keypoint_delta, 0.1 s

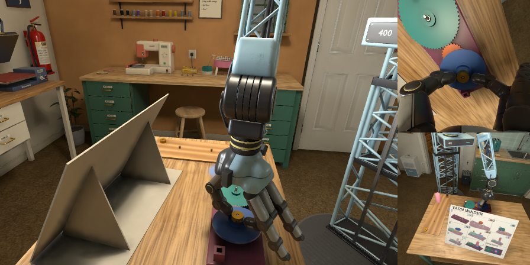R 94 400 434, 0 100 0, 76 0 -65, 31, tips 0 -28 158, 30 122 159, 0 26 160, -30 118 162. Camera 463, 1 40 91, 100 -2 0

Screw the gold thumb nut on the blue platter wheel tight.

R499500501493501496508500501t500501500i500503497m500501500r500506494
